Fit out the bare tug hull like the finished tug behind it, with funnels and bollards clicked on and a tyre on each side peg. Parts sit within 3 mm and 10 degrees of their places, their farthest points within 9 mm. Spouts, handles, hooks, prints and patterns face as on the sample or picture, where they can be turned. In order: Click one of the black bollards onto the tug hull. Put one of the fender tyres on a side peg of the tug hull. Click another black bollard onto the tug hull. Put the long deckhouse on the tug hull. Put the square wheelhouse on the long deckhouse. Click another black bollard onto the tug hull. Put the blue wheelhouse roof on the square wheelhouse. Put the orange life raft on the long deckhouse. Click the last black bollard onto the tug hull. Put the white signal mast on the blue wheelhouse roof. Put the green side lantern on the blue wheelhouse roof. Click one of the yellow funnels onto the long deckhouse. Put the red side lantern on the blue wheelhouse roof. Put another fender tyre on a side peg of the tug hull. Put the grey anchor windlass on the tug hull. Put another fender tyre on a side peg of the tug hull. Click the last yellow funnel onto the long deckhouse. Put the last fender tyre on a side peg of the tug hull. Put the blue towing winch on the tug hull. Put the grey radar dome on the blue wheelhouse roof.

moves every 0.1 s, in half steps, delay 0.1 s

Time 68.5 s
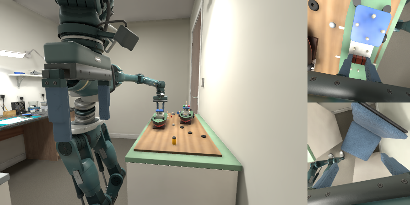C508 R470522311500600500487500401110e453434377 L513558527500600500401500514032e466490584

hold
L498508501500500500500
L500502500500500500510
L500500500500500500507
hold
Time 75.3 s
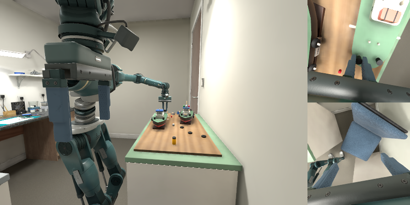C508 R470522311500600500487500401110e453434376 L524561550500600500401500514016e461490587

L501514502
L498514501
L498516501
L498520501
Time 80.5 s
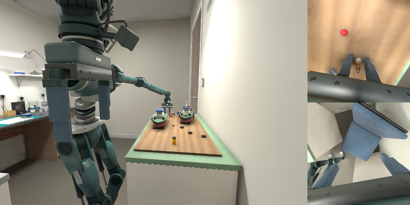C508 R470522311500600500487500401110e453434376 L533580593501600499401501514031e464497584

hold
L500502500
hold
hold
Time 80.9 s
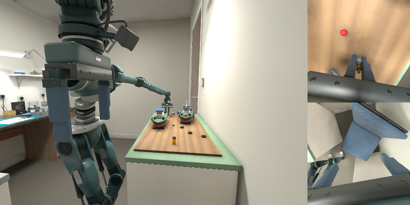C508 R470522311500600500487500401110e453434376 L533580593501600499401501515013e464497584

hold
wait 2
L499482498
L497460490
L494444469
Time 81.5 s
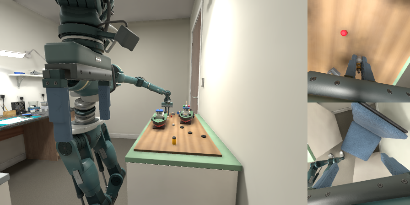C508 R470522311500600500487500401110e453434376 L533576592501600500401501515013e462496586

L486440446
L481444427
L477450415498498501500
L475458407
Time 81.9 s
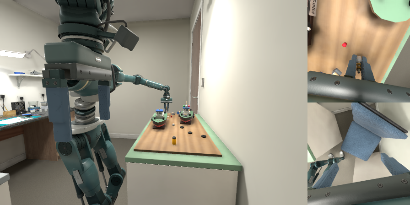C508 R470522311500600500487500401110e453434376 L529564578501600500401501514013e457491589

L473464406
L472468404e502484501
L472468402e509486496
L474468401
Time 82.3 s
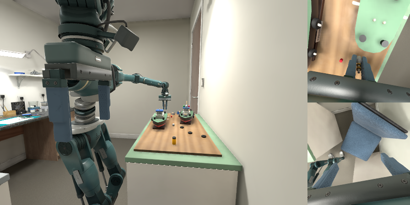C508 R470522311500600500487500401110e453434377 L524557558501600500401501514013e456488590

L474468403
L474468403
L472470404
L472470404
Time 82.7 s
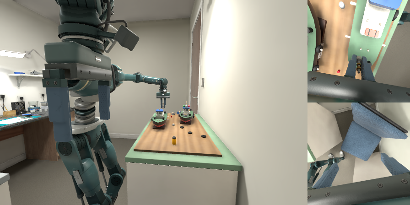C508 R470522311500600500487500401110e453434377 L519551540501600500401501514013e460488588

L474468403
L475470407
L476474415e544486463
L481490435e534486470
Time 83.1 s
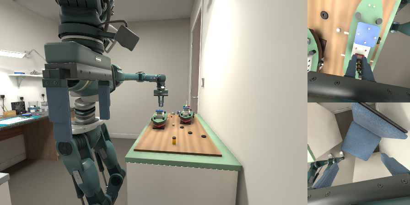C508 R470522311500600500487500401110e453434377 L513545520501600500401501514013e468486582

L488506454e528496474
L494510477
L498502492
hold
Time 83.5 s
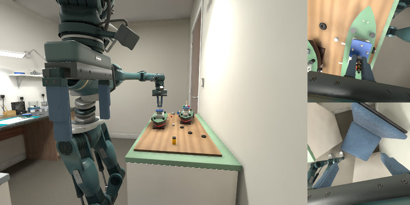C508 R470522311500600500487500401110e453434376 L511545512501600500401501514013e474485577

hold
L501504502502500501500
L501510504
L501516502
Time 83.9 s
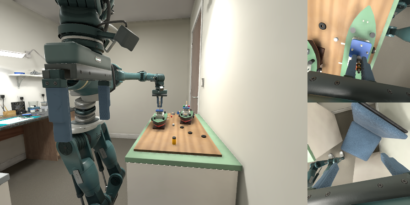C508 R470522311500600500487500401110e453434376 L511546512500600501401500514013e474485577

L500518500
L498520501
L498522501
L497518503
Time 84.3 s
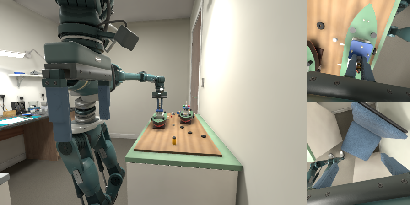C508 R470522311500600500487500401110e453434376 L511549512500600501401500514013e474486577

hold
hold
L498508501
L500502500500500500510
L500500500500500500507
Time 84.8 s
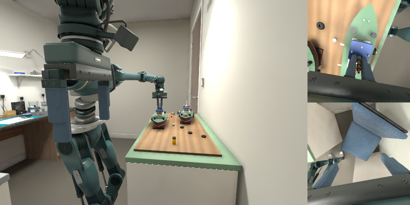C508 R470522311500600500487500401110e453434376 L511549512501600501401500514014e474487577

hold
hold
L500496500500500500508
L502476501
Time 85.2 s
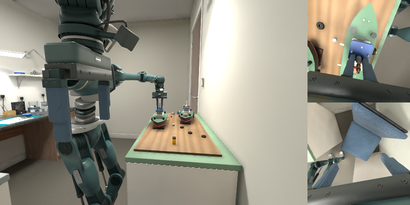C508 R470522311500600500487500401110e453434376 L511549512501600501401501514020e474486577

L501454504
L503440518
L504442540
L509472572502500499500
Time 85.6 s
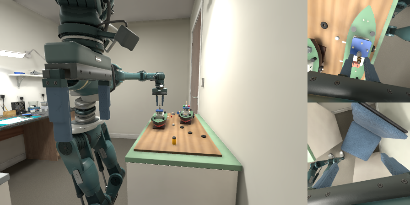C508 R470522311500600500487500401110e453434376 L511539515501600500401501514028e471483579

L511510596504500499500
L510532609506500500500
L511536611506500500500
L512538608506500500500
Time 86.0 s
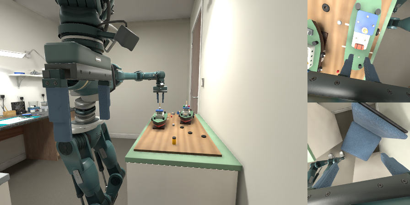C508 R470522311500600500487500401110e453434376 L513541535501600503401500514028e459485588

L512538607506500498500
L512538608508500498500
L512536608508500498500
L512536608508500498500
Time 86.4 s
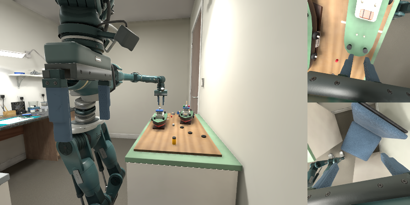C508 R470522311500600500487500401110e453434376 L516549558501600508401500514028e450487593

L510536609508500498500
L510536609508500500500
L512536608508500500500
L512538607508500498500
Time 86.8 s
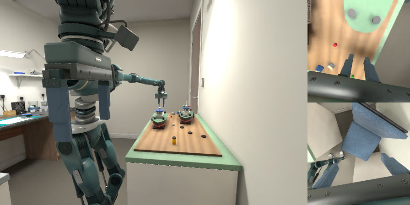C508 R470522311500600500487500401110e453434376 L518556581502599513401500514028e446489594

L512538608506500498500
L510536609506500498500
L512536607506500498500
L513536602506500498500e525506491
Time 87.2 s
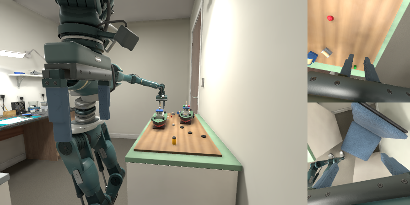C508 R470522311500600500487500401110e453434376 L520564604502599516401500514028e447490593

L511534596506500498500e532506487
L511532574
L506534546504500499500
L503522520
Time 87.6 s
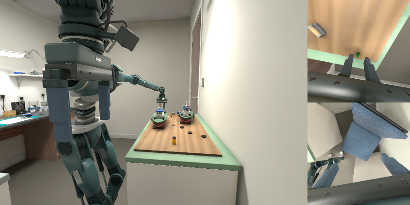C508 R470522311500600500487500401110e453434376 L522572622503598519401500514028e454493591

L502508506
hold
hold
hold
hold
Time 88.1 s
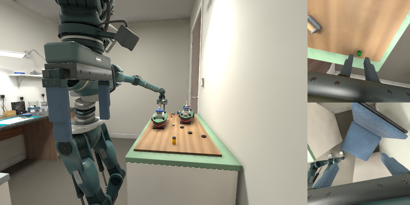C508 R470522311500600500487500401110e453434376 L523574623503598520401500514028e454493590

hold
L499500498
hold
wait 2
L500514500
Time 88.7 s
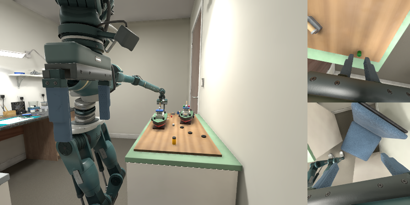C508 R470522311500600500487500401110e453434376 L523574623503598520401500514028e454493590

L499528498
L499530498
L500522500
L500510500
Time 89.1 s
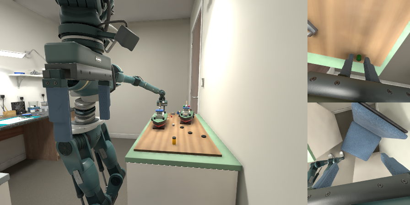C508 R470522311500600500487500401110e453434376 L523579623503598520401500514028e456495589

hold
hold
L500500500500500500472
hold
hold
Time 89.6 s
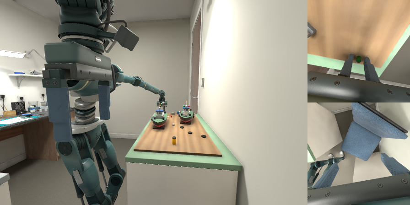C508 R470522311500600500487500401110e453434376 L523580623503598520401500514023e456495589

L500502500
hold
hold
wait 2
L500482492498502501500
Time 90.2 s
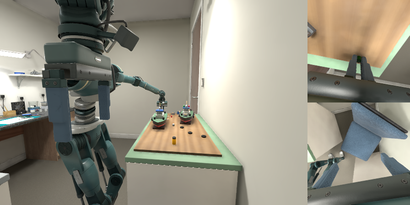C508 R470522311500600500487500401110e453434376 L523580623503598520401500514012e456495589

L497460480498504501500
L494446452500506500500
L488446424500510500500
L486446407498514501500
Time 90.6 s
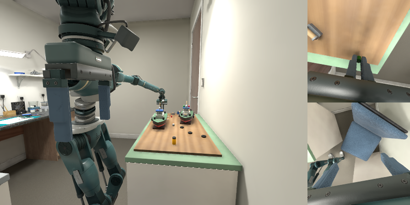C508 R470522311500600500487500401110e453434376 L522571615504598520402501517012e449491593

L485444403498518501500
L486444400499518502500
L486446400499520502500
L486446400498520501500
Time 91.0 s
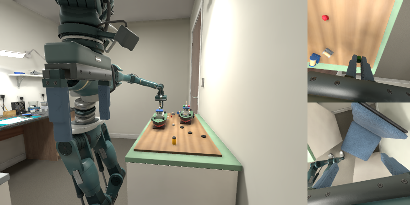C508 R470522311500600500487500401110e453434376 L519560595506598519405500530012e443489595

L484444401498520501500
L485444398498522501500
L485444398499524502500
L486446400499524502500
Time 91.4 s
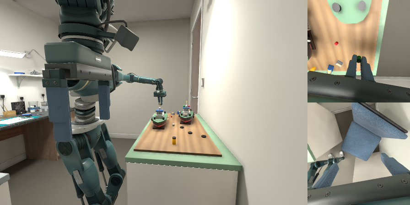C508 R470522311500600500487500401110e453434376 L515548574509598517410501544012e443487595

L485446398498522501500
Re498500501 L485448398500522500500e536484486
L485450398500522500500e545478482
L485452396500522500500
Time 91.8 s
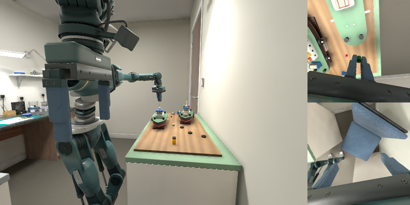C508 R470522311500600500487500401110e453434376 L512536553512598516419501559012e450484593

L484458394500522500500
L484466393500520500500
L483474391500520500500
L483492391500518500500e571478448
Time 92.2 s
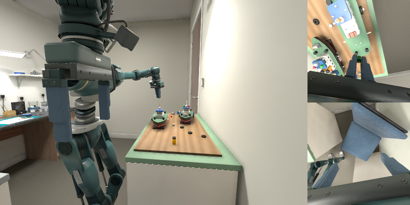C508 R470522311500600500487500401110e453434376 L509528531515598514429500571012e464481585

L484516394500516500500
L487550419500514500500
L490576445500512500500
L495576472498508501500
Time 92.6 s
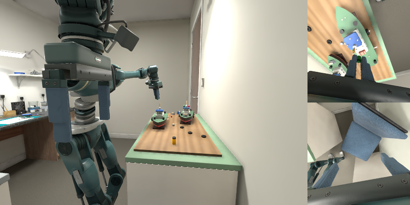C508 R470522310500600500487500401110e453434376 L506534511516598514438500578012e476481575

L497560490
L499534498
hold
hold
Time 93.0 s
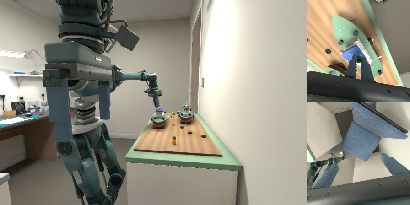C508 R470522311500600500487500401110e453434376 L505544508517598512440500580012e477485574

hold
hold
L501504502502500499500
L501510502
L499516502
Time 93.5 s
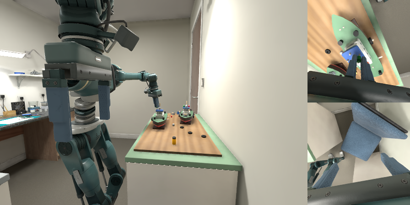C508 R470522311500600500487500401110e453434376 L506545509517598513440500580012e477485574

L499518502499500498500
L498520501
L498522501
L498518501
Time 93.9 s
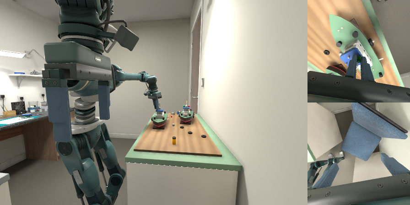C508 R470522311500600500487500401110e453434376 L505548509518597513439501580012e477487574

hold
hold
L500506500
L500500500500500500510
L500500500500500500507
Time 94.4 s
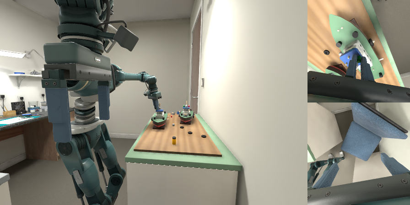C508 R470522311500600500487500401110e453434376 L505548509518597513439501580012e477487574

hold
L500498500
L500496500500500500504
L500488500
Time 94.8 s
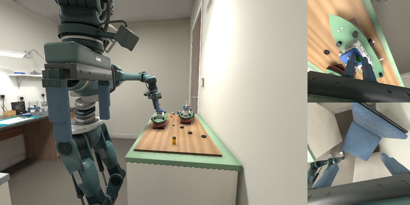C508 R470522311500600500487500401110e453434376 L505548509519597513439501580019e477487574

L501480498
L502470491
L505468480
L511480462498496501500
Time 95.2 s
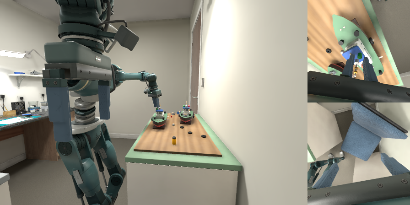C508 R470522311500600500487500401110e453434376 L506543507519597513440501580023e478484572

L516496442496492501513e539490450
L518512427495490503500
L520522418495488503500
L523528409493484504500
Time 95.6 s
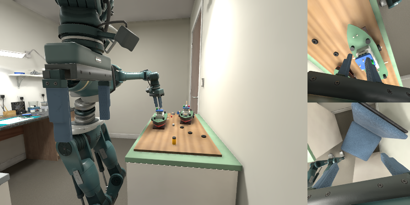C508 R470522311500600500487500401110e453435377 L510544492516598511434502575036e487484560

L524532403493482504500
L525534400491480506500
L525534400491478506500
L525534400491478504500
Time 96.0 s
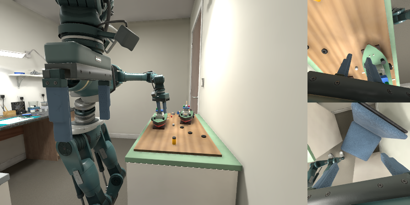C508 R470522311500600500487500401110e453435377 L515551472510599508424502564036e495490541

L525534398493478504500
L525534398493478506500
L525532400491480506500
L525530407493482504500
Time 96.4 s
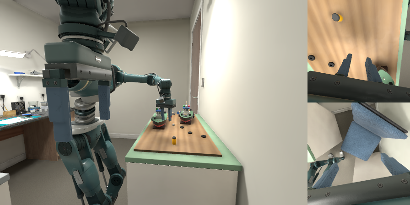C508 R470522311500600500487500401110e453435377 L520558450504600504414501551036e497495520

L523528413495484503500
L521524424495488503500
L518522435497490503500
L517522448496492501500
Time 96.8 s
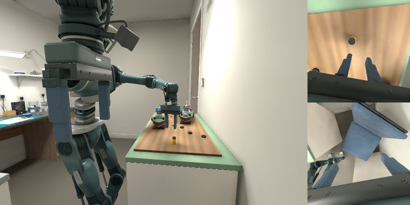C508 R470522311500600500487500401110e453435377 L524563434500600501409499543036e495499502

L512522458498494501500
L509522473498496501500
L506520484
hold
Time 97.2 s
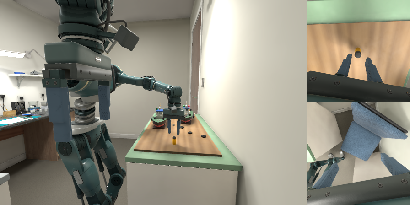C508 R470522311500600500487500401110e453435377 L526568427499600500408499540036e491502493

hold
L500500500
hold
L500502500
L500512500
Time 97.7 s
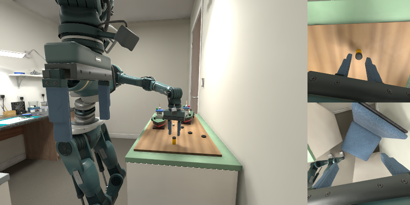C508 R470522311500600500487500401110e453435377 L526568427499600500408499540036e491502492

L500524500
L500532500
L500532500
L500524500
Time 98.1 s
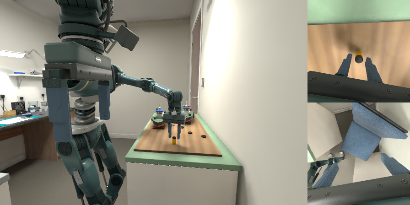C508 R470522311500600500487500401110e453435377 L526574427499600500408499540036e490504492

L500516500
hold
hold
hold
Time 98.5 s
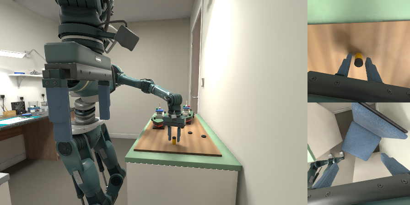C508 R470522311500600500487500401110e453435377 L526576427499600500408499540036e489506491

L500500500500498500464
hold
L500502500
hold
hold
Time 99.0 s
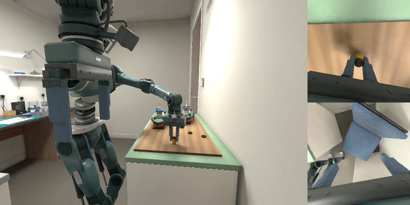C508 R470522311500600500487500401110e453435377 L526576427499600500408499539019e489506491

hold
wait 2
L499482504
L498458509
L497438528
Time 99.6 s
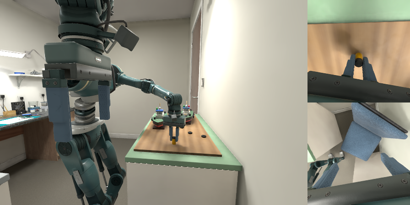C508 R470522311500600500487500401110e453435377 L526574428499600500408500539019e491504493

L490428548
L487428568
L486432578
L484436587
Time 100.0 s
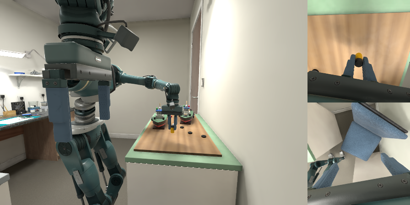C508 R470522311500600500487500401110e453435376 L524561436500600500408500539019e496499505

L482438590
L483442591
L483444591
L483446591
